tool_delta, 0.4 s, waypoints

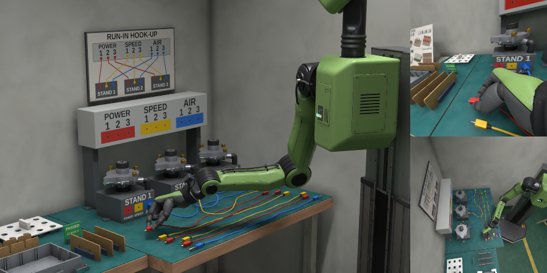R -169 693 1905, -47 74 -48, -72 -2 69, 0, tips 15 36 124, 16 59 126, 7 44 66, -10 41 59. Base. Camera 733, 0 21 98, 100 1 0

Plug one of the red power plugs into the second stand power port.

R468484413493491522499t502516494i503483493m500501497r500502497 B500500500
